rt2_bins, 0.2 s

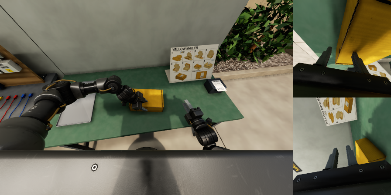R 430 -242 176, 97 22 -12, -12 0 -99, 24. L 463 6 88, 10 -54 -84, 99 -3 14, 58. Base. Head 0 56. Camera 121 0 699, 56 0 -83, 0 -100 0

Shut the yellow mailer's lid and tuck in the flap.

0 128 128 128 128 128 128 200 129 132 150 130 134 128 186 128 128 128 128 128
